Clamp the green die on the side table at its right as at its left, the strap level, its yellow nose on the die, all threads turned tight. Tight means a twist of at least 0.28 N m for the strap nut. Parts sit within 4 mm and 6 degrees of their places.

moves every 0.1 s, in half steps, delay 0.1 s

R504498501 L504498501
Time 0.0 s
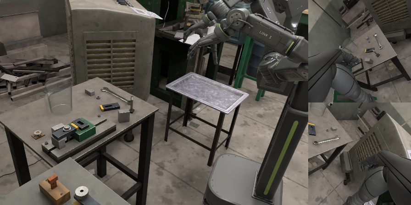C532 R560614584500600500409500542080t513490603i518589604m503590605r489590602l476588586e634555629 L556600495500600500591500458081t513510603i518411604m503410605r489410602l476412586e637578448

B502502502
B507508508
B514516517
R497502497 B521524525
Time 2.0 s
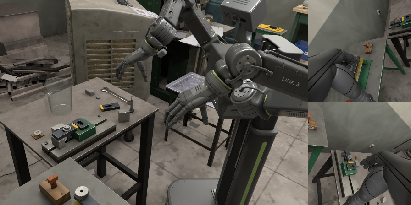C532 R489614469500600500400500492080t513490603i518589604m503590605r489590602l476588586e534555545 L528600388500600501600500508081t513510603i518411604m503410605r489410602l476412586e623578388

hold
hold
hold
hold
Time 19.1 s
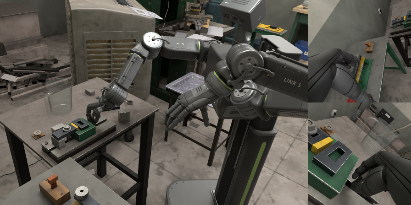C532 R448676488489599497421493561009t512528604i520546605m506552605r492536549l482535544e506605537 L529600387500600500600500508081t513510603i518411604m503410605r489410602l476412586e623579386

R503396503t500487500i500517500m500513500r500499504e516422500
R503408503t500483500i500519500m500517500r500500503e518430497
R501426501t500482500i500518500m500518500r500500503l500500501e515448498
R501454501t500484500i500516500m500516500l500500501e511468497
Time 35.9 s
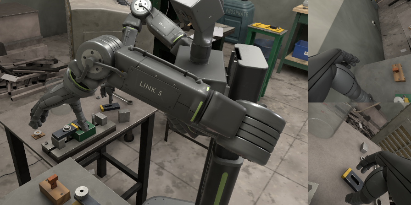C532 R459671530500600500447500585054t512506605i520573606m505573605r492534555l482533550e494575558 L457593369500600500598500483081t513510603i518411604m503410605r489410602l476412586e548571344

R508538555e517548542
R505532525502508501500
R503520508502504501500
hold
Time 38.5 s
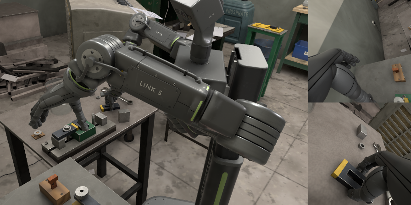C532 R460691541499600500458500591035t512515605i520562606m505563605r492534556l482532550e494593566 L457593369500600500598500483081t513510603i518411604m503410605r489410602l476412586e548571344

Rt501514497i499493498m500493498r500500497l500500498
R502500501t502519496i499490498m500491498l501500498
Rl501500498
R502494501t501519496i499489498m499491498r500500498l501501498
R502486501r500500498
R503474499i499490498r500500498l500500498
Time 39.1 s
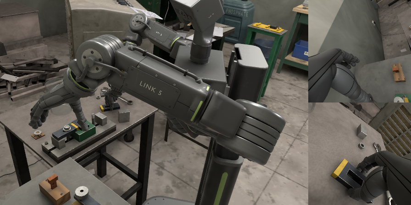C532 R460691541499600500458500591033t513516605i520562605m506562605r492534553l483533548e494593566 L457593369500600500598500483081t513510603i518411604m503410605r489410602l476412586e548571344

R500460496500496500500
R498446481500492500500m500491497r500500498l500500498
R494432459500486500500
R489426432500482500500e490452470
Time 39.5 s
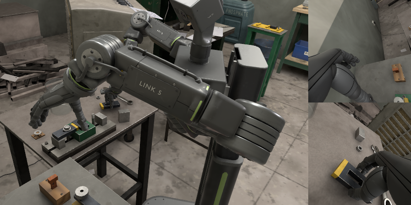C532 R460686540499600500456500590033t512516605i520562605m505562605r492533551l482533546e495590566 L457592370500600500598500483081t513510603i518411604m503410605r489410602l476412586e548571344

R483422409500476500500r500501498l500501499e478450451
R480420394500474500500e471436429
R479420386498474499500e471428416
R480420385498474499500e475418402
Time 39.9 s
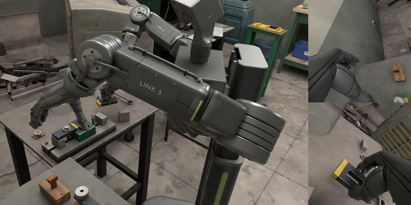C532 R457674528499600500446500584033t512516605i520562605m505562605r492534548l482534544e493582560 L457593369500600500598500483081t513510603i518411604m503410605r489410602l476412586e548571344

R481420387498474499500t502519495r500501499l500501499e485420401
R481420387500472500500e492430409
R481420387500472500500e498438414
R481428392500474500500e499450421
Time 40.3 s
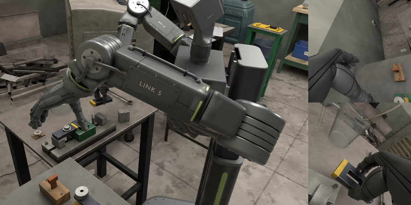C532 R454664512500600500436500577033t512516605i520562605m505562605r492535548l482535543e489569545 L457593369500600500598500483081t513510603i518411604m503410605r489410602l476412586e548571344

R482438402498476499500e500464433
R487462424498482499500
R495494453498488499500
R499512479 L503498504
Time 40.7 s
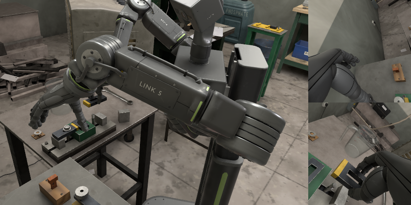C532 R450653493500600500425500566033t513516604i520562605m505562605r492535547l482535543e489562534 L457593369500600500598500483081t513510603i518411604m503410605r489410602l476412586e548571344

hold
R502508501
hold
hold
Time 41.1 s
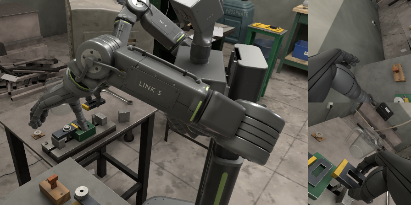C532 R450654490501600500424501565033t513516604i520562605m505562605r492535547l482535543e488564532 L457593369500600500598500483081t513510603i518411604m503410605r489410602l476412586e548571344

hold
R504512502502498501500
R503528504
R503544504504496500500
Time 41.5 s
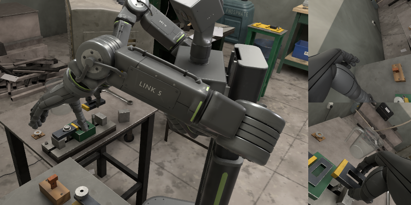C532 R450655490501600500423500564033t513516604i520562605m505562605r492535547l482535543e487564531 L457593369500600500598500483081t513510603i518411604m503410605r489410602l476412586e548571344

R502552501
R502548501e478530478
R502542501502498501500
R504534502
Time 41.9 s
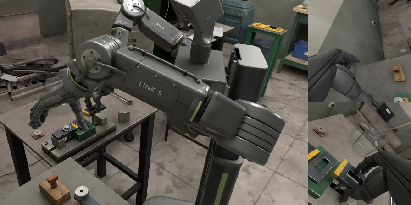C532 R450663491501600502422499563033t513516604i520562605m505562605r492535547l482535543e484569529 L457593369500600500598500483081t513510603i518411604m503410605r489410602l476412586e548571344

R504532502
R504530502
R502528501
R502518501
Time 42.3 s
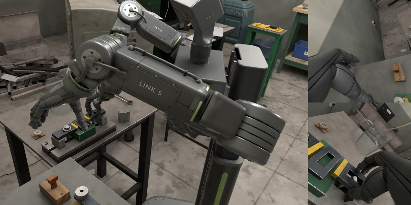C532 R450669491500600502422499563033t513516604i520562605m505562605r492535547l482535543e481573527 L457593369500600500598500483081t513510603i518411604m503410605r489410602l476412586e548571344

hold
hold
hold
R504500502t501514497i499492499m500493498r500501500
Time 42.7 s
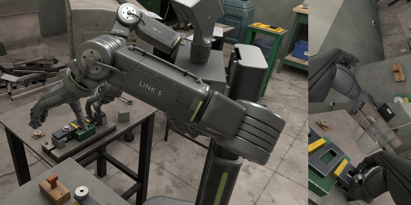C532 R450672491500600502422499563033t513516604i520562606m505562605r492536547l482535543e480575527 L457593369500600500598500483081t513510603i518411604m503410605r489410602l476412586e548571344

R502500501500498500500t500505499i500497499m500498499
Rt500499500i500501500m500501500r500499500
R501496503t500499500i500501500m500501500r500499500
R503484504t500499500i500502500m500502500
R503470504t500498500i500502500m500502500
R504460502t500498500i500503500m500503500e517470506
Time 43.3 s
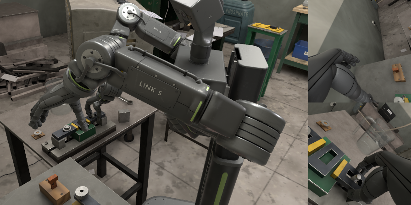C532 R450671491500600502421499562038t512514604i520564606m506564605r492535547l482535543e480574527 L457593369500600500598500483081t513510603i518411604m503410605r489410602l476412586e548571344

R502458501t500498500m500502500e518468505
R502466501t500499500m500501500r500500503l500499501
Rt500501500r500499503l500498505
Rt500501500l500499503
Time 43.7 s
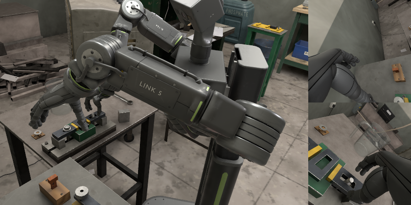C532 R450665491500600502421499562042t512512604i520566606m506566605r492535549l482534544e483570528 L457593369500600500598500483081t513510603i518411604m503410605r489410602l476412586e548571344

Ri500499500r500499505
Rl500500501
hold
Ri499501500m500499500
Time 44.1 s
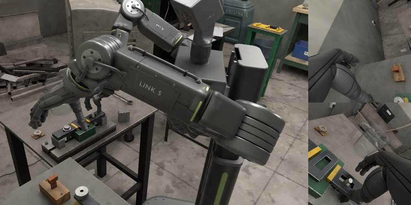C532 R450664491500600502421499562040t512513604i520565606m506566605r492533554l482533547e483569528 L457593369500600500598500483081t513510603i518411604m503410605r489410602l476412586e548571344

Rt500495501i498507501m499490496
Rt500486501i496516501m499478483l500500501
Rt500480499i495520498m499474468r499500501l501500502
Rt501483498i495515497m500482464
Rm501493476
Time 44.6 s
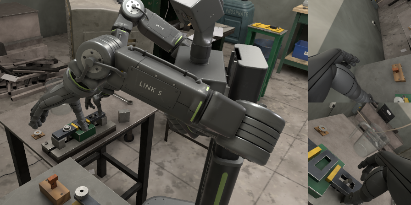C532 R450664491500600502421499562048t512503606i517578607m505549594r492533554l482533548e483569528 L457593369500600500598500483081t513510603i518411604m503410605r489410602l476412586e548571344

Rt500495499m501498492l500500501
Rm500500497
Rm500500498
R496500500500496500500t500506501i499495501
R484500496500492500500t500509500i499489498
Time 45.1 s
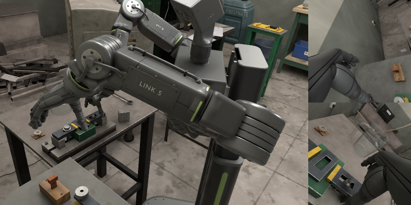C532 R450664491500600502421499562061t513489603i513589604m505537563r491533555l482533550e483569528 L457593369500600500598500483081t513510603i518411604m503410605r489410602l476412586e548571344

R465500494500482500500t500512495i500489495e494516513
R447502489498472499500t500513488i500488488e488536532
R430502487498464499500t500511488i500490489e485554548
R420504486498458499500t500509492i500493494e484568555
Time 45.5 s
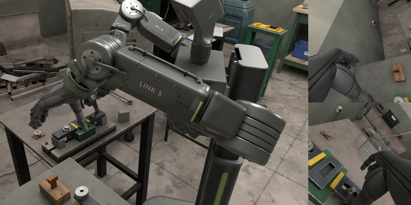C532 R444664489501600502415500553035t513506596i513572596m505537563r491533555l482533550e483571530 L457593369500600500598500483081t513510603i518411604m503410605r489410602l476412586e548571344

R411504486499454502500t500503499i500498500m500500499e485568544
R407504485499452502500t500499499i500500499m500500499e488554528
R405504484499450502500t500502499i500502500m501500500e489546517
R405502484497450501500t500507498i500498499m500500499r500500499l500500499e489552517
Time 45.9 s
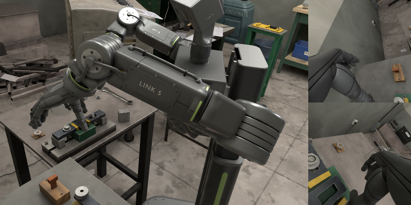C532 R431665487501600502406500534029t513510592i513568593m505537562r491533555l482533550e480581537 L457593369500600500598500483081t513510603i518411604m503410605r489410602l476412586e548571344

R405502484497450501500t500500499i500500499m500500501r501500500l500499500
R405502484496450503500t500501500i500501500
R405502484498450504500t500499500i500499499m500500501e485558495
R405502484498450504500e484562487
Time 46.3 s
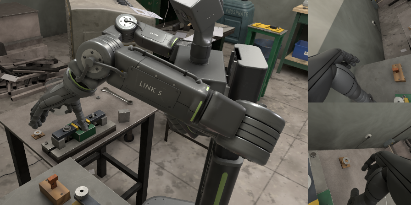C532 R416666484502600502400501508027t513513591i513568592m505537562r492533555l482532550e478588538 L457593369500600500598500483081t513510603i518411604m503410605r489410602l476412586e548571344

R405504484496450503500r499500500e481562475
R405506484496450503500i500499500
R416516485496452503500
R433532486496456503500
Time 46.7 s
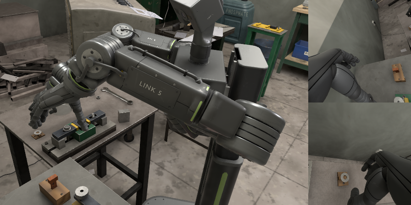C532 R401667481501600501402502481025t513513591i513566591m505537563r491533555l482532550e475598535 L457593369500600500598500483081t513510603i518411604m503410605r489410602l476412586e548571344

R457544492498464504500
R477548497498476504500
R492540498
hold
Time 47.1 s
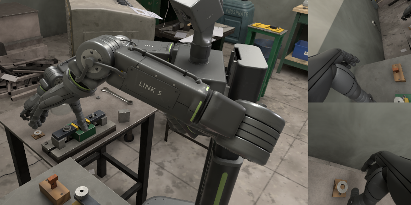C532 R392673479501600501408501460025t513513591i513566591m505537563r491533555l482532550e474609529 L457593369500600500598500483081t513510603i518411604m503410605r489410602l476412586e548571344

R502510501
hold
hold
hold
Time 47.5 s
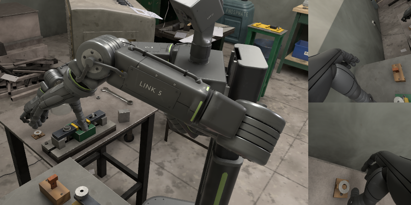C532 R391676479500600500409500458025t513513591i513566591m505537563r491533555l482532550e474611528 L457593369500600500598500483081t513510603i518411604m503410605r489410602l476412586e548571344

R504514502
R504532502
R504550502
R502558501
R501556503
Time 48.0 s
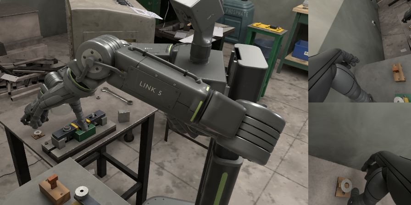C532 R392680479500600500409500458025t513513591i513566591m505537563r491533555l482532550e474614527 L457593369500600500598500483081t513510603i518411604m503410605r489410602l476412586e548571344

R504550502
R504538502500500500500
R504528502
R502516501
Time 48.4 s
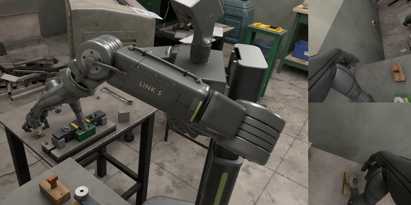C532 R392689479500600500409500458025t513513591i513566591m505537563r491533555l482532550e474620524 L457593369500600500598500483081t513510603i518411604m503410605r489410602l476412586e548571344

hold
hold
hold
R504498502
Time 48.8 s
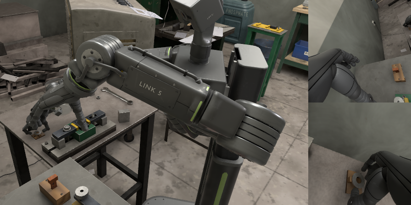C532 R392691479500600500409500458025t513513591i513566591m505537563r491533555l482532550e474622523 L457593369500600500598500483081t513510603i518411604m503410605r489410602l476412586e548571344

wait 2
Rt501504500i501495500
hold
Ri501495500
Ri500495500
Rt500501500i500495500
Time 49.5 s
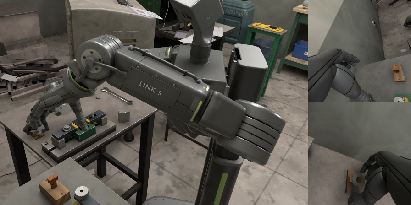C532 R392691479500600500409500458019t514517591i514561591m505537563r491533555l482532550e474622523 L457593369500600500598500483081t513510603i518411604m503410605r489410602l476412586e548571344

Rt500502500i500495500
Rt500504500i500495500
Rt500500499i500499500
Rt500503499i501497499m500500498r500501499l501501499
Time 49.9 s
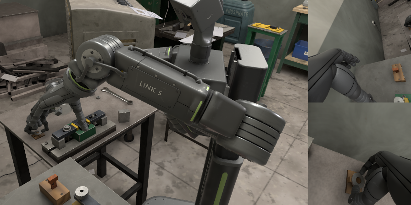C532 R392691479500600500409500458015t514518591i514556592m505537563r491533555l482532550e474622523 L457593369500600500598500483081t513510603i518411604m503410605r489410602l476412586e548571344

Ri501496498m500500497r500500497l501500498
R502494501t501505499i501495498l501500498
R502486501t500504499m500500497r500500498l501500498
R504474502500502500500r500500498l501500498e496476507
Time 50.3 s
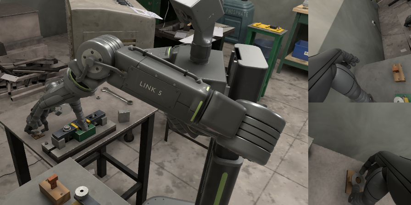C532 R392691479500600500409500458015t514519591i515556592m505537560r491533553l482533548e474622523 L457593369500600500598500483081t513510603i518411604m503410605r489410602l476412586e548571344

R507462504500508500500m500500497r500500498l500500498
R521454504500518500500
R540446509500528500500m500500497r500501498l500501498
R562444511500538500500e507426557
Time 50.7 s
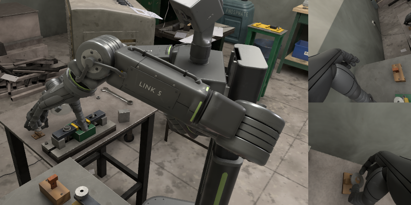C532 R393685479500600500407500463014t515520591i515556592m505537557r492533551l482533546e474617526 L457593369500600500598500483081t513510603i518411604m503410605r489410602l476412586e548572344

R580446515500544500500e514430565
R589446518500548500500e517436560
R594446518499550502500m500501499r500501499l500501499
R596446519500552500500
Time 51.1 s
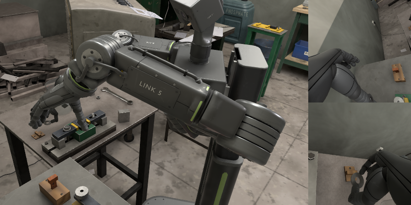C532 R403678481500600500401500483014t515520591i515556592m505537555r492534550l482534544e475605535 L457593369500600500598500483081t513510603i518411604m503410605r489410602l476412586e548571344

R598446518500552500500
R598446518500550500500
R598446518500550500500e516442517
R598448518501550498500e514432503
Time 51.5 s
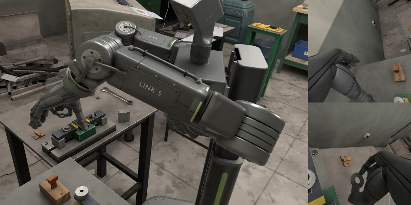C532 R418669484499600500401499511015t515520591i515556592m505538554r492535549l482535544e478597542 L457593369500600500598500483081t513510603i518411604m503410605r489410602l476412586e548572344

R597448520501550498500e515416488
R597448520501552498500e519406476
R597448520501552498500e523398467
R594454518501550498500e526402462
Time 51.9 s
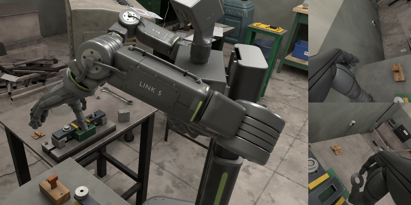C532 R435660487499600499409499541015t515520591i515556592m505538554r492535549l482535544e481585542 L457593369500600500598500483081t513510603i518411604m503410605r489410602l476412586e548571344

R588462517501546498500e525414459
R567482514501536498500e519434458
R542506510502524496500e507462459
R522520505
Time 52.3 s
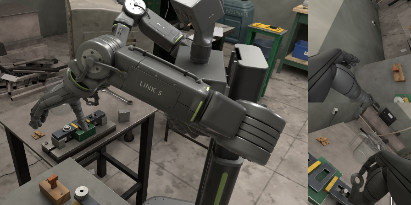C532 R447655489499600499421499561015t515520591i515556592m505538554r492535549l482535544e485571536 L457593369500600500598500483081t513510603i518411604m503410605r489410602l476412586e548571344

R510518503501506498500
hold
hold
hold
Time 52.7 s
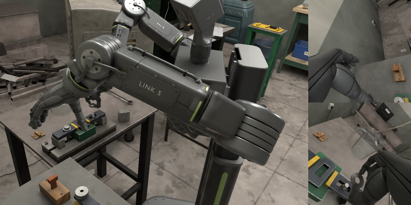C532 R449658489500600500423500564015t515520591i515556592m505538554r492535549l482535544e485569533 L457593369500600500598500483081t513510603i518411604m503410605r489410602l476412586e548571344

hold
R502516501499500497500
R501534503497500496500
R501550503
R501556503496500498500
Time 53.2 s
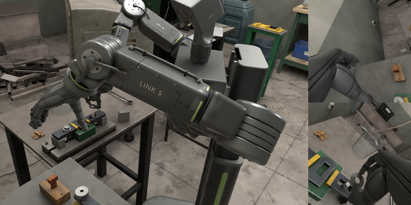C532 R449660489501600500423501564015t515520591i515556592m505538554r492535549l482535544e484570533 L457593369500600500598500483081t513510603i518411604m503410605r489410602l476412586e548571344

R502550501
R504540502
R502528501
R504522502
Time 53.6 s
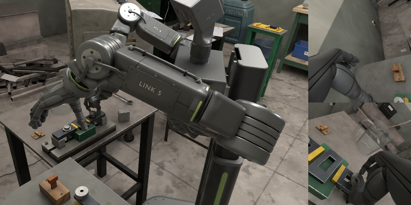C532 R449667490502600498423502564015t515520591i515556592m505538554r492535549l482535544e481576532 L457593369500600500598500483081t513510603i518411604m503410605r489410602l476412586e548571344

R502514501e496506491
hold
hold
hold
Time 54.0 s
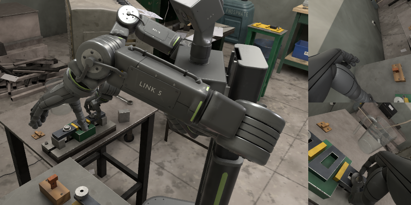C532 R449671490501600498423502564015t515520591i515556592m505538554r492535549l482535544e480578531 L457593369500600500598500483081t513510603i518411604m503410605r489410602l476412586e548571344

hold
Rt499502499i500497499
R503498504500498500500t500501500i500499500
Rt500499500i500501500
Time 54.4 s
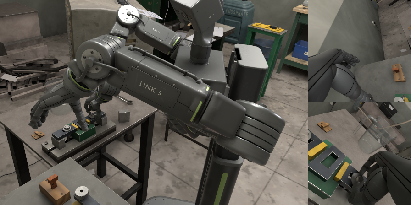C532 R449671489501600498423502564015t514520591i514557592m505538554r492535549l482535544e480578531 L457593369500600500598500483081t513510603i518411604m503410605r489410602l476412586e548571344

Rt500498500i500502500
R502486501t500497500i500503500
R502470501t499495500i499507500m500499503r500500502l500499502
R502458501t499497499m500500505r500500503l501498503
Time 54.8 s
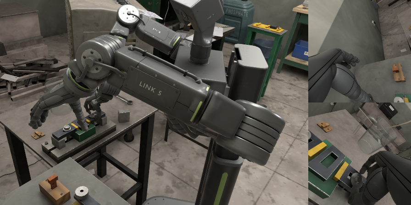C532 R449671490502600498423502563018t514518591i514558592m505538554r492535549l482535544e480577531 L457593369500600500598500483081t513510603i518411604m503410605r489410602l476412586e548571344

R502456501i499503499m500500505r500499503l500499504
R502468501m500500505r500500502
R502480501r500500502l500500503
hold
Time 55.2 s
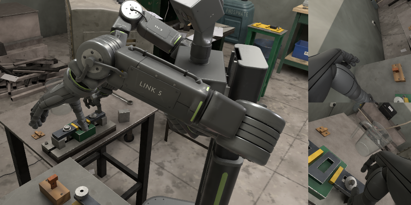C532 R449665490501600498423502563023t513515590i513563591m505537560r492534552l482533547e482574533 L457593369500600500598500483081t513510603i518411604m503410605r489410602l476412586e548571344

Rm500500501r500500502
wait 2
R504496502r500499501 L504496502
R502490501e501488498 L504488502e498488499
R502478501e499474497 L502476501e498476499
